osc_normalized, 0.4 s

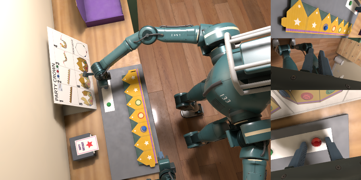R 616 -252 27, 0 0 -100, 0 -100 0, 46. L 404 215 155, 0 -65 -76, 0 -76 65, 14. Base. Camera 474 257 1379, -1 -30 -95, -98 20 -5

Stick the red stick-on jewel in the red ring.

[0.000, 0.001, 0.000, -0.013, 0.006, 0.000, 0.74, 0.000, 0.000, 0.000, 0.000, 0.000, 0.000, 0.75, 0.000, 0.000, 0.000]
